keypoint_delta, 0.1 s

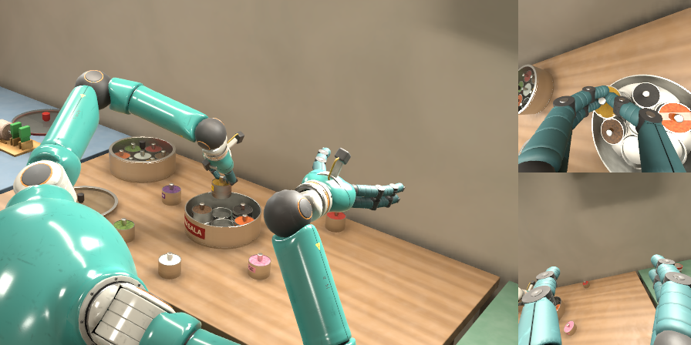R 206 533 1157, 56 7 82, 80 22 -56, 126, tips 0 -75 146, 12 74 147, -12 74 147. L -43 809 1700, 13 75 65, 68 41 -61, 0, tips 0 10 145, 12 -2 144, -12 -12 147. Base. Camera 935, 2 42 91, 100 -6 0

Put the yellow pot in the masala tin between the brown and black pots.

R500500500 L501515499t500493497i500501500m500510496 B500500500
